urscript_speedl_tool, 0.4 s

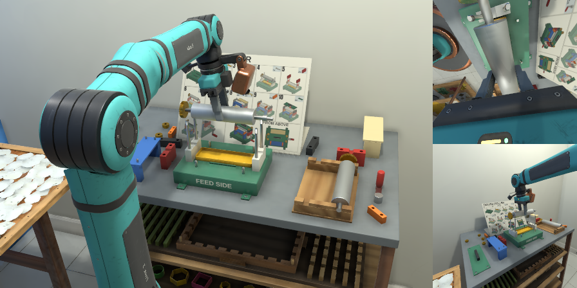R -13 538 1093, 16 99 -5, 33 -1 94, 43. Base. Camera 737, -3 50 86, 100 5 0

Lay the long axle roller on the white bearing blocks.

speedl(in_tool([0.033, 0.000, 0.183, 0.01, 0.00, 0.00]), a=5)
rq_move(178)
set_base([0.000, 0.000, 0.000])
